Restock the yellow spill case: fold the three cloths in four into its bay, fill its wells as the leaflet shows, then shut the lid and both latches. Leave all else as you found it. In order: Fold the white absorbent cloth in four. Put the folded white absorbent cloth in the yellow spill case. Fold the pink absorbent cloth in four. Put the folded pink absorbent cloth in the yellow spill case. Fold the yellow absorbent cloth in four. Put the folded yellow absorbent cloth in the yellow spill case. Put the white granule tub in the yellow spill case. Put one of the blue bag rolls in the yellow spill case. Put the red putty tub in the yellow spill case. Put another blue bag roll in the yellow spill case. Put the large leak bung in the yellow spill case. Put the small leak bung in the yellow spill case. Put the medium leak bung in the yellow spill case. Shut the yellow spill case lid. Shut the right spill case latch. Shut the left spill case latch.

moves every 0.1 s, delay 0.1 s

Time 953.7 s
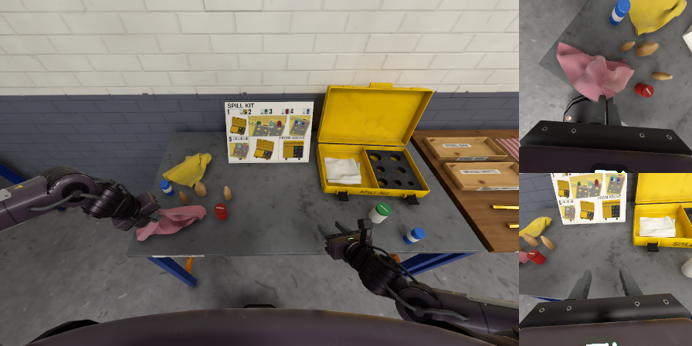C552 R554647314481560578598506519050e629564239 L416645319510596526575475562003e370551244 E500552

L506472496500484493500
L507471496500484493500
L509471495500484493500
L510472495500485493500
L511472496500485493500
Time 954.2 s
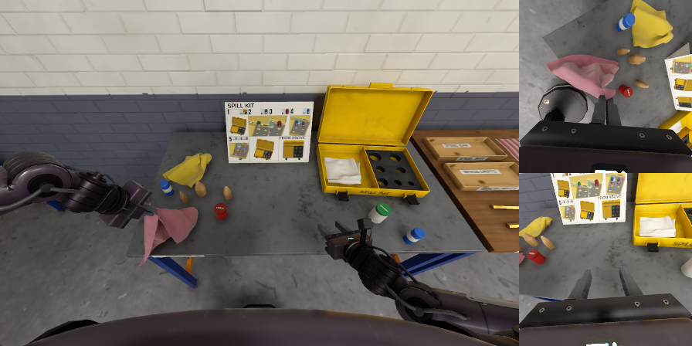C552 R554647314481560578598506519050e629564239 L420629317515594530549467581003e369547237 E500552

L511473496500484493500
L512474497500484493500
L513475497499484493500
L514475497500484492500
L514476498500484492500
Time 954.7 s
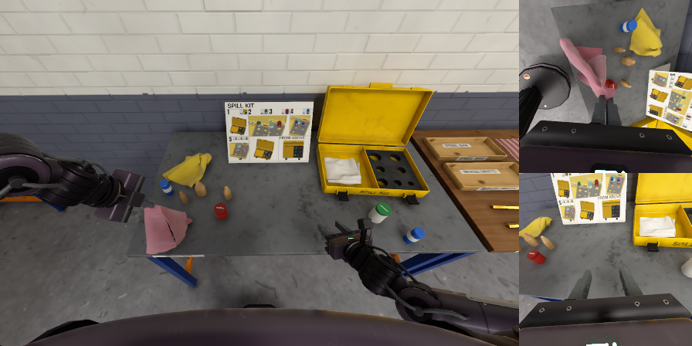C552 R554647314481560578598506519050e629564239 L427615316518592535517462591003e368546235 E500552

L514478499500484493500
L515480499500484493500
L515480499499485493500
L517480500499487492500
L518481501499487492500
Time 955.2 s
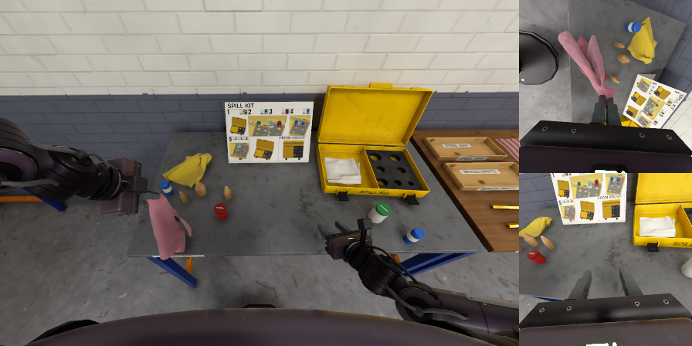C552 R554647314481560578598506519050e629564239 L435603316519590540485463592003e369546238 E500552

L520482500499486492500
L522481502500486492500
Re500500501 L523482502499487492500e505496524
L524483502499487492500
L525483503499487492500
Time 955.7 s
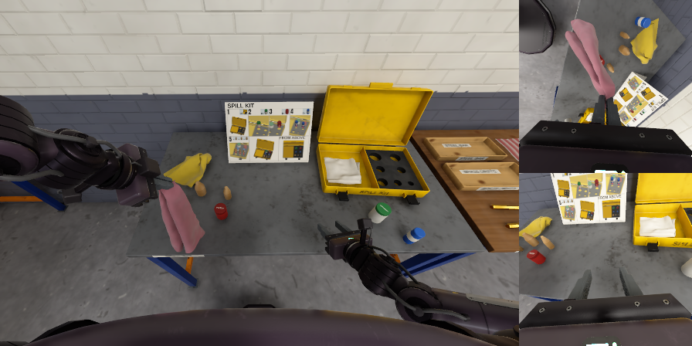C552 R554647314481560578598506519050e629564239 L447593318522587544456469584003e371544250 E500552

L525485503499487492500
L525485503499486492500e512490530
L525487502499486492500e513488529
L525489503500487492500e514486526
L524491503500487492500e515484524
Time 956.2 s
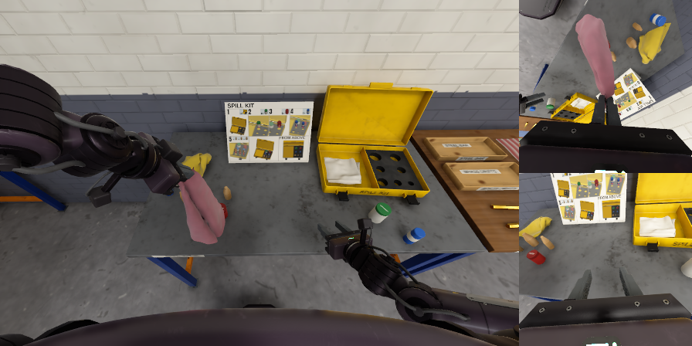C552 R554647314481560578598506519050e629564239 L461586320523585548432478570003e377539265 E500552

L522492503499486492500e515482522
L522493503500487491500e515485519
L522494503502488490500e515485515
L521495504503488490500e516483514
L521495504503487490500e517483516
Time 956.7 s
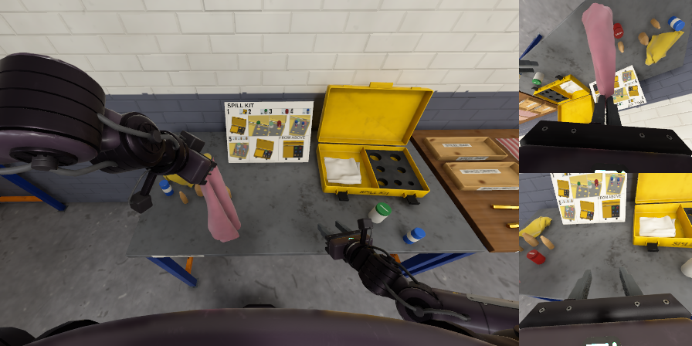C552 R554647314481560578598506519050e629564239 L474583323524580556414491551003e385529275 E500552

L520496504503487490500e520488518
L520495505503488491500e523491520
L520496505503488491500e524495522
L518496506503489491500e522513525
L511498503502493494500e514519519
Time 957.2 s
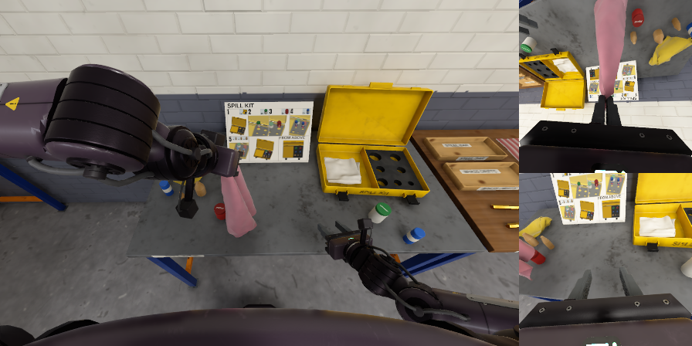C552 R554647314481560578598506519050e628564239 L485581326523572565404504529003e396527287 E500552

hold
L498498499
hold
hold
hold
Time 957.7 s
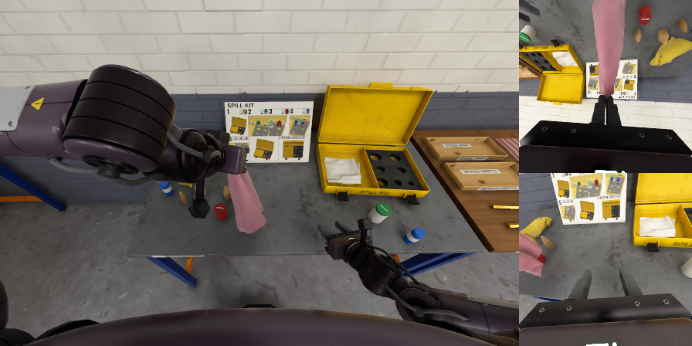C552 R554647314481559578598506519050e629564239 L486580327523571566404506527003e398529289 E500552

hold
L499500499
L498500498
L497500498
hold
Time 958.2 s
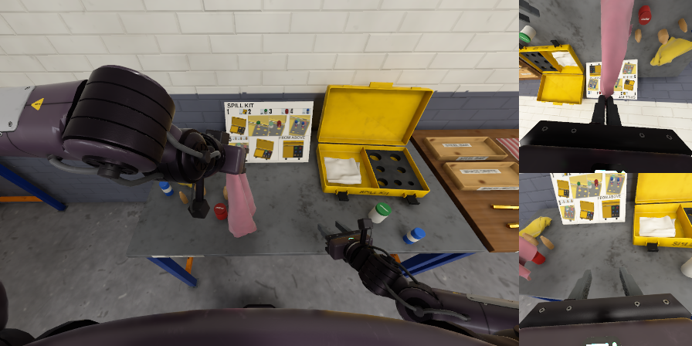C552 R554647314481560578598506519050e628564239 L485581327523571566404506527003e398529289 E500552

hold
hold
hold
hold
hold
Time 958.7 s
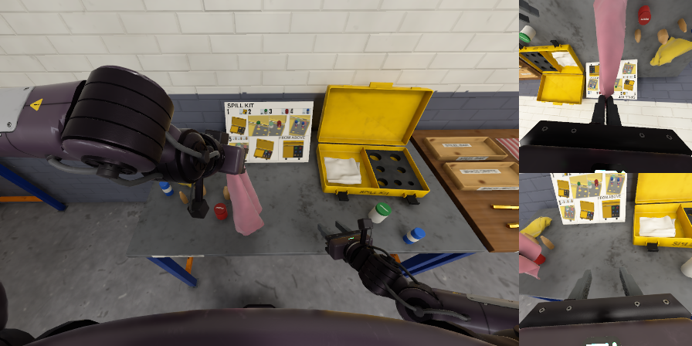C552 R554647314481560578598506519050e628564239 L485581327523571566404506527003e398529289 E500552

hold
hold
hold
hold
hold
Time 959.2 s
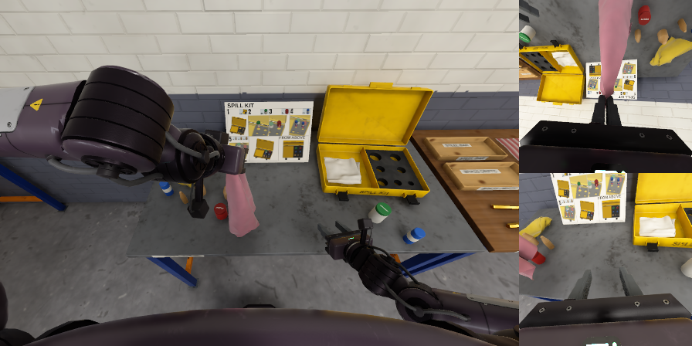C552 R554647314481560578598506519050e628564239 L485581327523571566404506527003e398529289 E500552

hold
hold
hold
hold
hold
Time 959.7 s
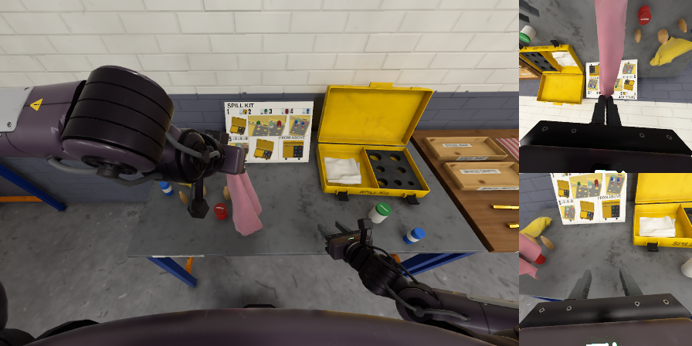C552 R554647314481560578598506519050e628564239 L485581327523571566404506527003e398529289 E500552

hold
hold
hold
hold
hold
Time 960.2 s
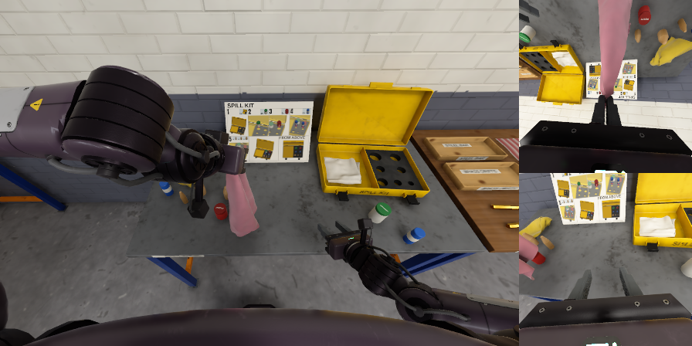C552 R554647314481560578598506519050e628564239 L485581327523571566404506527003e398529289 E500552

hold
hold
hold
hold
hold
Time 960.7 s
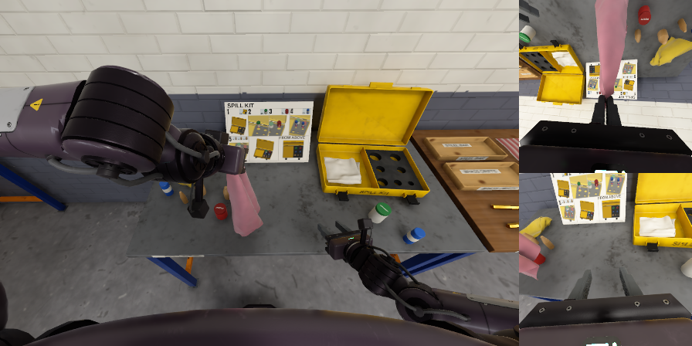C552 R554647314481560578598506519050e628564239 L485581327523571566404506527003e398529289 E500552

hold
hold
hold
hold
hold
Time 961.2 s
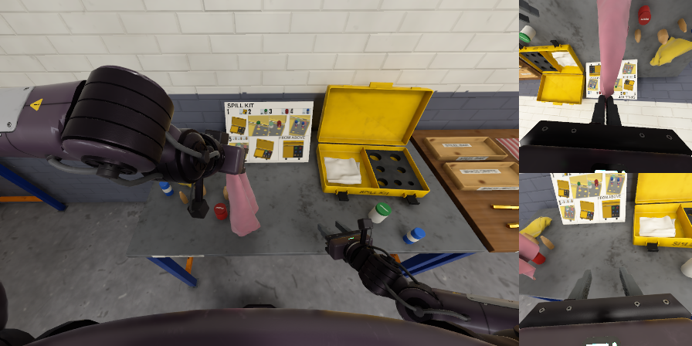C552 R554647314481560578598506519050e628564239 L485581327523571566404506527003e398529289 E500552

hold
hold
hold
hold
hold
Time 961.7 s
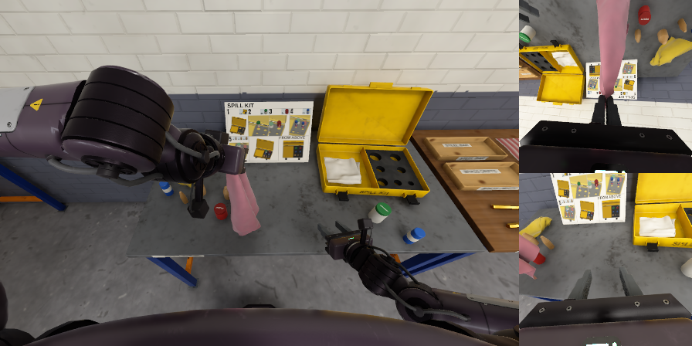C552 R554647314481560578598506519050e628564239 L485581327523571566404506527003e398529289 E500552

hold
hold
L501500500500506500500e489503492
L503499501499513500500
L503498501500515499500
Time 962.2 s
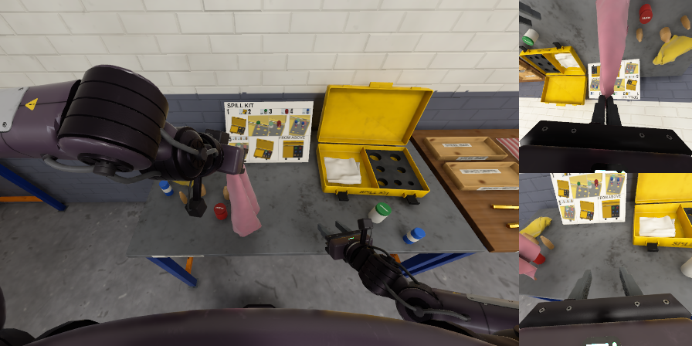C552 R554647314481560578598506519050e628564239 L486581327529572563407506536003e393531286 E500552

L502499501500515499500
L503499500500515500500
L504498501500516500500
L504498501500516499500
L504499501501515499500
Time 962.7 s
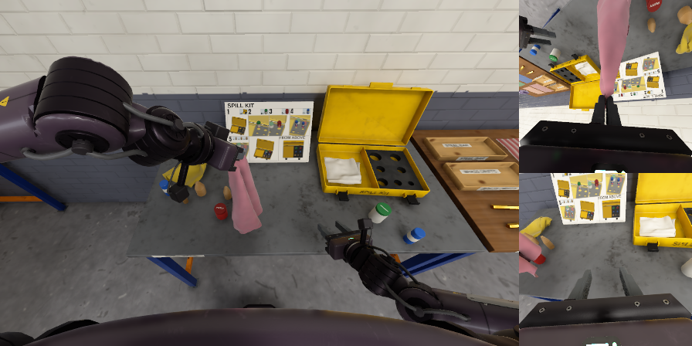C552 R554647314481560578598506519050e629564239 L489580329547572552421506562003e384538277 E500552

L504499500501515500500
L503498500500515500500e495503494
L503499500500515500500
L503499500500515500500
L503499501500515499500
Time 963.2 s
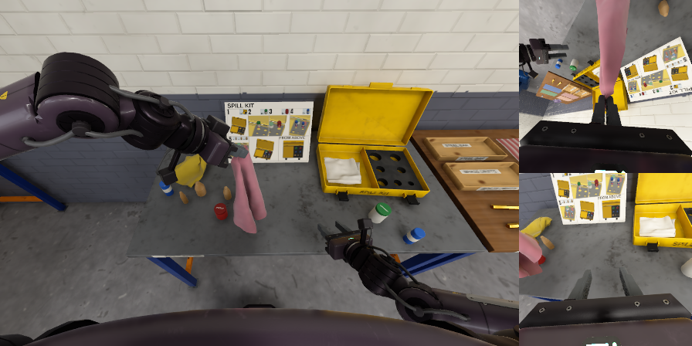C552 R554647314481560578598506519050e629564239 L491580329559572537442506581003e382540275 E500552

L503498501500515499500
L503499500500515500500
L503499499500515500500
L503499499500515500500
L502498500500515500500e507495508
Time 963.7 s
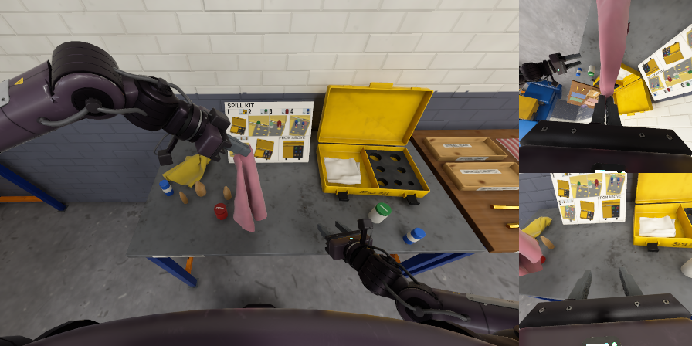C552 R554647314481560578598506519050e629564239 L493580330568571518468506595003e384541277 E500552

L502499500500515500500
L502499500500515500500
L502499500500515500500
L502498499500515500500
L501499499500515500500
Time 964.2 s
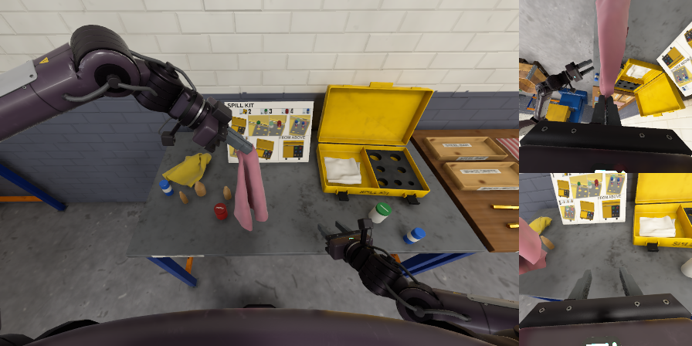C552 R554646314481560578598506519050e629564238 L494579331570571498497507600003e388538282 E500552

L501499500500514500500
L501499499500509500500
hold
hold
L498499498
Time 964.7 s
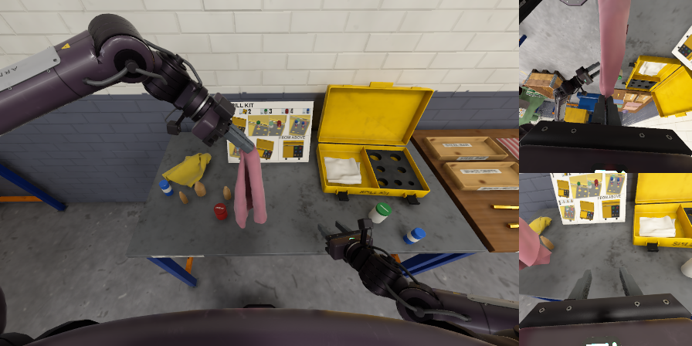C552 R554646314481560578598506519050e628564238 L495579331569571488511507599003e392537285 E500552

hold
hold
hold
hold
hold
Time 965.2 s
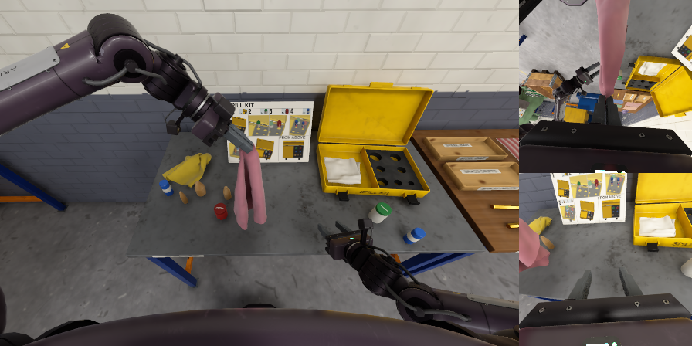C552 R554646314481560578598506519050e629564238 L494579331569571488510507599003e392537285 E500552

hold
hold
hold
hold
hold
